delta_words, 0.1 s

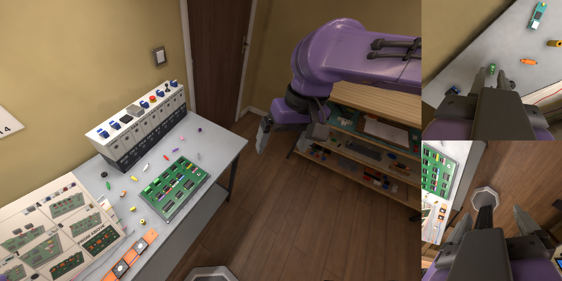R 171 303 260, 0 100 0, 100 0 5, 94. L -759 634 187, 0 99 14, 100 0 5, 29. Base. Camera 1544, 0 74 68, 100 0 0

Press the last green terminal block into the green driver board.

R right 0 L right 1 down 3 tipaway 0 B500500500
